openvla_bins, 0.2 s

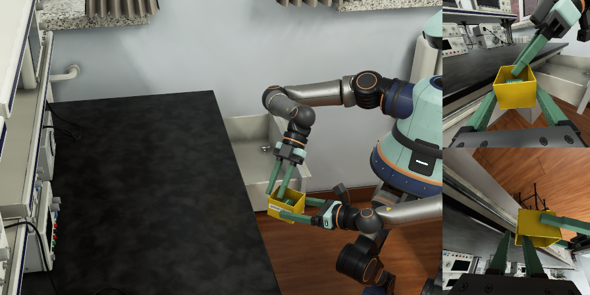R 150 126 1786, -36 93 -7, 84 29 -45, 24. L 193 166 1773, -82 -10 56, 54 -45 71, 70. Camera 1306, 0 -84 -54

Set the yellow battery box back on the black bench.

128 128 128 128 127 127 0 128 128 128 128 128 128 214
